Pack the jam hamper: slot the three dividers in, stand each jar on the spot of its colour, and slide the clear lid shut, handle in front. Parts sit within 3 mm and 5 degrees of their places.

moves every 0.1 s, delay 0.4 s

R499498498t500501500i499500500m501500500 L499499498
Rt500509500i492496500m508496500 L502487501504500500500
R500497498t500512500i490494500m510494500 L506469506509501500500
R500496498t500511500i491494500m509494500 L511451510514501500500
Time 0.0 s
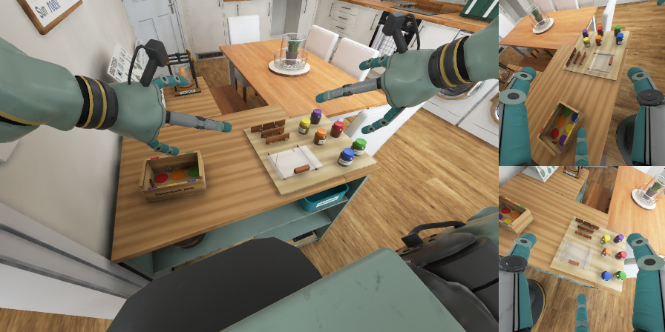C548 R558551352467566567594517530142t500418647i571541647m429541647e631553300 L473553335547560565586484452142t500582647i571459647m429459647e406477254 E478548

R500495498t500508499i491495499m509495499 L513443510516501500500
Rt500506500i491495500m509495500 L515439507517501500500
R500496499t500505500i491495500m509495500 L515438504518501500500
R499496499t500506500i490494500m510494500 L515440501517501499500
R499495499t500507500i490494500m510494500 L514443498516502499500
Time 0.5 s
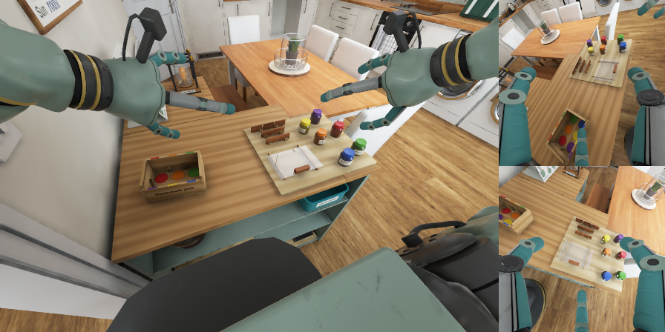C548 R558550352467567567594517530123t500431647i560535647m440535647e632553299 L475542338548552571586490450142t500582647i571459647m429459647e408475251 E478548

R499496498t500508500i490494500m510494500 L511451497513502499500e501497489
R499496498t500508500i490494500m510494500 L509461496511501500500e500498492
Rt500508500i490494500m510494500 L506475496507500499500e500499496
Rt500508500i490494500m510494500
Rt500508500i489494500m511494500
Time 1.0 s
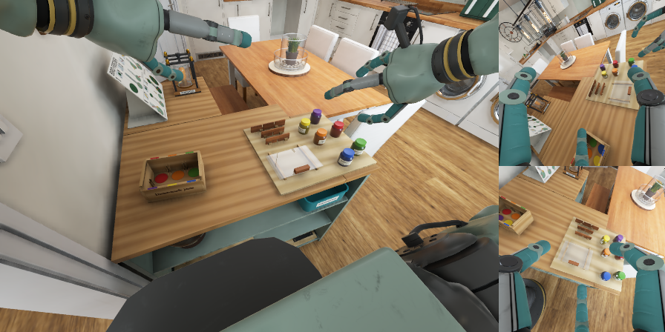C548 R558549352467566567594517530095t500440647i546527647m454527647e632551299 L482515340549532581585503447142t500582647i571459647m429459647e411470242 E478548

Rt500511500i489494500m511494500
Rt500512500i489494500m511494500 L499499498
Rt500512500i489494500m511494500
R500498498t500512500i493496500m507496500
Rt500513500i495497500m505497500
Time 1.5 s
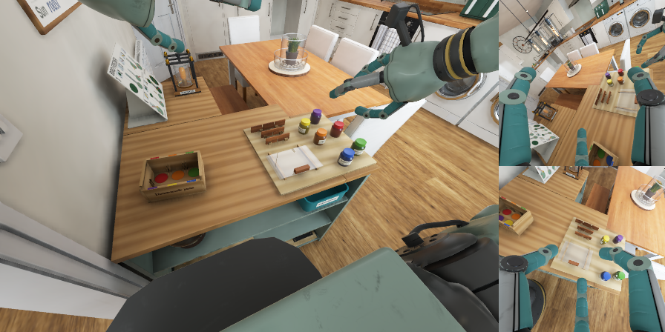C548 R558548352467566567594517530064t500453647i531518647m469518647e632550299 L485506340550525583585506447142t500582647i571459647m429459647e412469239 E478548

Rt500513500i496498500m504498500 L499498497
Rt500502499i496497498m504497498 L498498496
Rt500510495i484490492m516490492
Rt500503499i498499499m502499499
Rt500512497i489494495m511494495
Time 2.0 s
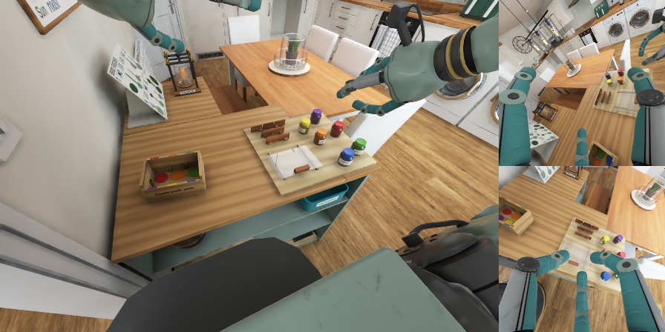C548 R558548352467566567594517530033t500472647i520512647m480512647e632550299 L485506339550525583585506447142t500582647i571459647m429459647e411469239 E478548

Rt500517493i483490489m517490489 L500498499
Rt500497502i506504503m494504503
R499495499t500493504e500497500 L500495498e500497502
R499489498e500490500 L499489498e500491502
R499480498e500482500 L499480498e500482502
